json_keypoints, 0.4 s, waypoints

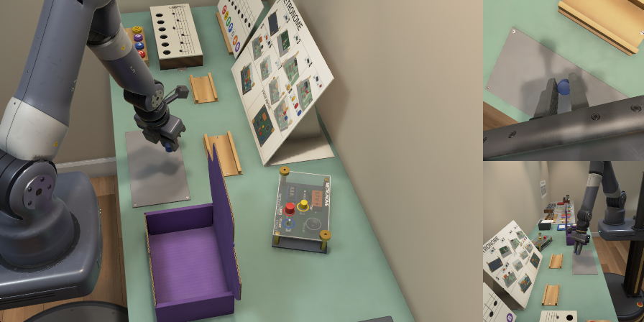R 351 302 67, 22 23 -95, 73 -68 0, 19. Base. Camera 290 -728 1054, 16 68 -71, 98 -21 3
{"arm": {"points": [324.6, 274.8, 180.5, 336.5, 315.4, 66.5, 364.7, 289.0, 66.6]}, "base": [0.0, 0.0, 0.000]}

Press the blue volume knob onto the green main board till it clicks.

{"arm": {"points": [466.4, 253.7, 210.3, 494.0, 281.2, 96.4, 503.9, 263.8, 96.4]}, "base": [0.2, 0.0, 0.000]}
